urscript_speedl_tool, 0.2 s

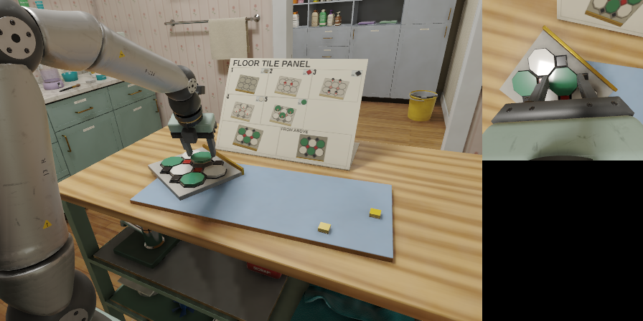R -133 348 756, 6 93 36, 98 0 -17, 57. Camera 411, -3 45 89, 100 7 0

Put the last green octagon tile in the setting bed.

speedl(in_tool([-0.018, 0.006, 0.039, -0.01, -0.04, -0.01]), a=5)
rq_move(170)
